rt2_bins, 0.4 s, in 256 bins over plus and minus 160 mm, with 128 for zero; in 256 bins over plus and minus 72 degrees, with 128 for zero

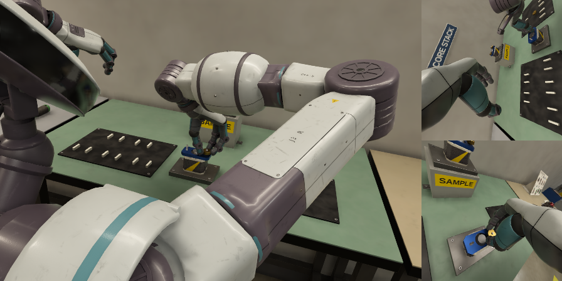R 730 -71 956, 0 -1 -100, 70 -71 1, 16, tips 21 40 153, 34 75 154, 9 77 155. L 686 298 1144, 50 27 -82, -65 75 -15, 68, tips 22 -14 154, 30 -102 155, 6 -102 155. Base. Camera -98 -341 1412, 86 27 -44, 34 -94 9

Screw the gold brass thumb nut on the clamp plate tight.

0 128 128 129 128 128 139 215 127 117 131 129 133 130 129 135 130 128 128 128 128 128 128 109 128 128 128 128 128 128 128 128 128 128 128 128
